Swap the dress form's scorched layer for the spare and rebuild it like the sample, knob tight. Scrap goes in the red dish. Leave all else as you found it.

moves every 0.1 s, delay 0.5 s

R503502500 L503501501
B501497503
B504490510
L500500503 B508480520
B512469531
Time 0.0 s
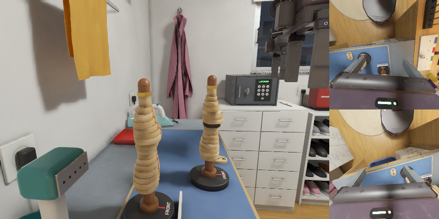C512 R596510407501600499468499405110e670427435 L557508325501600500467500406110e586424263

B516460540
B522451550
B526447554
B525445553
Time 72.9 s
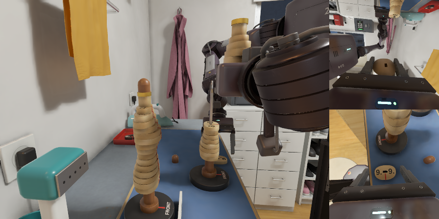C512 R547577404489582443402500519091e572477509 L537505346510500599401500510054e622475271

hold
hold
hold
R502502501500499501460
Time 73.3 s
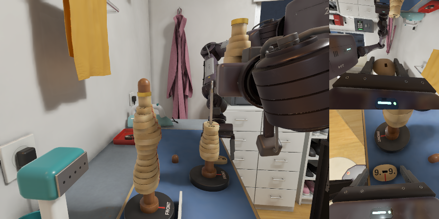C512 R547582404489582444402501519091e570480506 L537505346510500599401500510054e622475271

R502502501500499501460
R502502502500500500460
R502501502
R502501501500500500460
R503501501500500500490
R503500501500500500490
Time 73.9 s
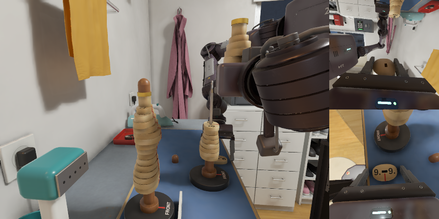C512 R547583404489582443402500519091e570480506 L537505346510500599401500510054e622475271

R502496502500499500490
R501488501501500500500
R501480500503503498500
R500472499506506496500e481486485
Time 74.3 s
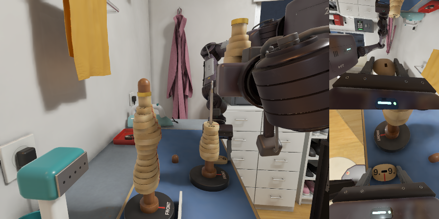C512 R547583404489582443402500519070e570480506 L537505346510500599401500510054e622475271

R498463496508509494500
R496457494510513492500
R496454491512515492500
R498453488512517493500
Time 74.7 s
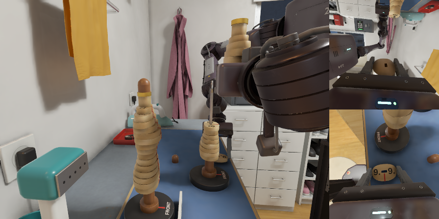C512 R546580404489582444402501519070e570479507 L537505346510500599401500510054e622475271

R500452485511519494500e463470451
R503452482510521495500e467467446
R507453479511524496500e470466439
R510454477510527498500e479456432
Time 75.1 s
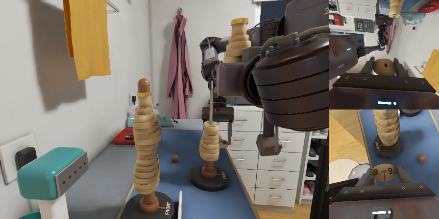C512 R545564402490589455406506533070e566471504 L537505346510500599401500510054e622475271

R511456476509530502500e492444429
R509457476506533507500e508440431
R507458477503536512500e523441434
R502460480499536517500e534447439
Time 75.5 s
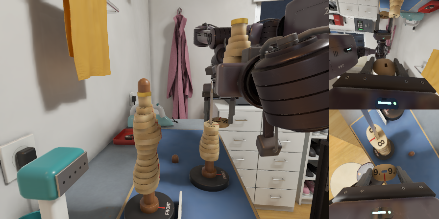C512 R543543396487595473420506559070e555458488 L537505346510500599401500510054e622475271

R496462481494533521500e542454447
R494468485492526520500e540468458
R495477491493517515500e527484471
R497488496495510508500e511496483
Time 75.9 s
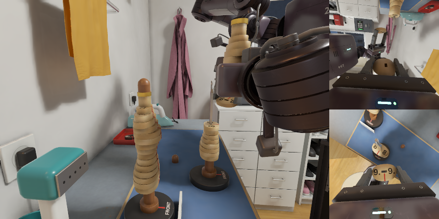C512 R546523386475597494454494589070e554433460 L537505345510500599401500510054e622474271

R500496499e498503490
hold
R504501501500500500500
hold
